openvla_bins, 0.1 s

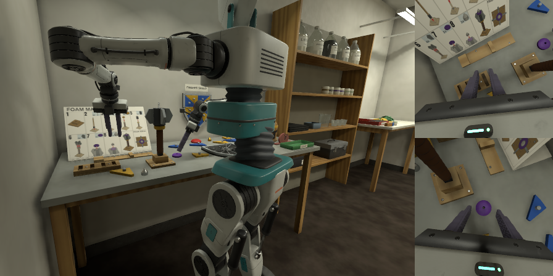R -155 54 1094, -46 87 16, -5 -21 98, 75. L -433 -21 899, -14 82 55, 97 1 24, 29. Base. Camera 1100, 3 -98 -21

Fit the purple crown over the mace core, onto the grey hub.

128 128 128 128 128 128 149 127 131 125 130 121 126 58 128 128 128
